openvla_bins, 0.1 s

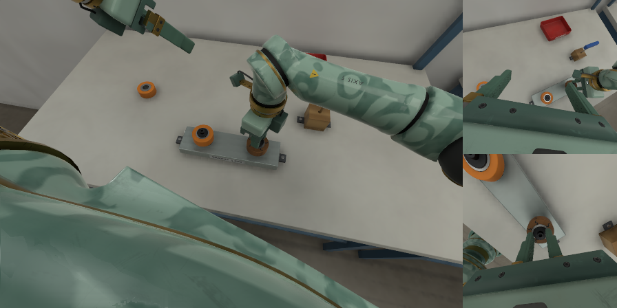R 69 -39 499, 0 47 88, 57 -73 39, 24. L -120 -229 369, 49 -1 87, 69 62 -37, 110. Base. Camera 1348, 0 -47 -88

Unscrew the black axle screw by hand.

128 128 128 128 128 128 56 128 128 128 128 128 128 255 128 128 128
